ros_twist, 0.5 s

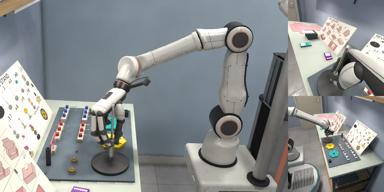R 532 139 110, -16 30 -94, 85 52 2, 12, tips 22 49 176, 34 82 178, 9 84 177, -14 61 79, -31 59 72. Base. Camera 543 1111 721, -11 -91 -40, -99 8 9

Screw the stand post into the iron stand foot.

twist: {linear: {x: -0.003, y: 0.001, z: 0.001}, angular: {x: -0.01, y: 0.01, z: -0.71}}
gripper: {position: 0.000}
thumb: {thumb_x: 0.000, thumb_y: 0.000, thumb_z: 0.000}
index: {index_x: 0.000, index_y: 0.000, index_z: 0.000}
middle: {middle_x: 0.000, middle_y: 0.000, middle_z: 0.000}
ring: {ring_x: 0.000, ring_y: 0.000, ring_z: 0.000}
little: {little_x: 0.000, little_y: 0.000, little_z: 0.000}
cmd_vel: {linear: {x: 0.000, y: 0.000}, angular: {z: 0.000}}
